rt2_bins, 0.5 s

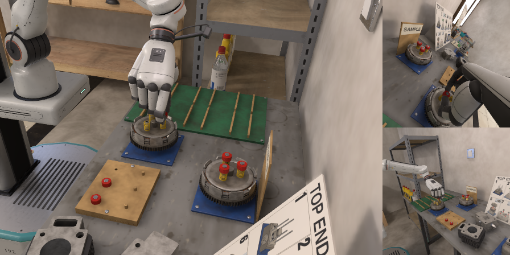R 624 -309 899, 0 -5 -100, 4 -100 5, 6, tips 26 47 153, 26 84 157, 9 64 89, -14 61 80, -31 59 72. Camera 804 -1033 1374, -12 82 -56, 98 17 5

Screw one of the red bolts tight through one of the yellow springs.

0 128 128 130 128 128 128 255 128 128 128 128 128 128 128 128 128 128 128 128 128 128 128
